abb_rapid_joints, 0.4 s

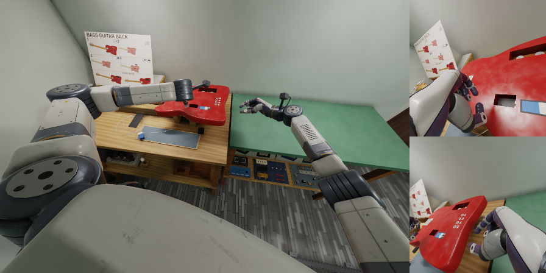R joints 59 8 -56 45 116 -45 -1, 679 93 969, -34 85 -41, 93 37 0, 10, tips 15 29 125, 16 65 125, 6 44 74, -10 40 66, -21 39 59. L joints 69 61 -80 110 29 -89 104, 583 378 978, 21 9 -97, -61 -77 -20, 7, tips 18 -31 107, 18 -63 108, 6 -43 74, -10 -40 66, -21 -39 59. Torso joints 737. Base. Head 26 53. Camera 117 32 1440, 54 26 -80, 44 -90 0
T_ROB_R: MoveAbsJ [58.5,8.4,-56.2,45.4,115.7,-44.7,-0.8], vmax, fine, tool0;
T_ROB_R: g_MoveTo 10.0;
T_ROB_R: Set_thumb [14.9,29.2,124.6];
T_ROB_R: Set_index [15.6,64.6,125.3];
T_ROB_R: Set_middle [6.2,43.9,74.2];
T_ROB_R: Set_ring [-9.8,40.1,65.8];
T_ROB_R: Set_little [-21.4,39.0,59.3];
T_ROB_L: MoveAbsJ [68.7,61.3,-79.8,109.7,28.7,-89.4,103.6], vmax, fine, tool0;
T_ROB_L: g_MoveTo 7.0;
T_ROB_L: Set_thumb [17.8,-31.1,106.7];
T_ROB_L: Set_index [17.9,-62.9,108.1];
T_ROB_L: Set_middle [5.8,-43.4,73.8];
T_ROB_L: Set_ring [-10.1,-40.2,66.1];
T_ROB_L: Set_little [-21.3,-39.1,59.5];
Set_torso [737.0];
Set_base [0.0,0.0,0.0];
Set_head [26.0,53.0];

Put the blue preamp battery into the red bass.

T_ROB_R: MoveAbsJ [58.5,8.3,-56.2,45.2,115.8,-44.8,-0.9], vmax, fine, tool0;
T_ROB_R: g_MoveTo 10.3;
T_ROB_R: Set_thumb [14.8,29.3,124.7];
T_ROB_R: Set_index [14.6,64.4,126.0];
T_ROB_R: Set_middle [6.1,43.8,74.1];
T_ROB_R: Set_ring [-9.8,40.1,65.9];
T_ROB_R: Set_little [-21.3,39.0,59.4];
T_ROB_L: MoveAbsJ [66.6,62.7,-78.0,112.2,29.6,-98.2,113.5], vmax, fine, tool0;
T_ROB_L: g_MoveTo 6.9;
T_ROB_L: Set_thumb [17.8,-31.0,106.7];
T_ROB_L: Set_index [18.0,-62.3,107.3];
T_ROB_L: Set_middle [5.7,-43.5,74.0];
T_ROB_L: Set_ring [-10.2,-40.6,65.5];
T_ROB_L: Set_little [-21.2,-39.3,59.9];
Set_base [-0.1,0.2,0.0];
Set_head [25.8,53.0];
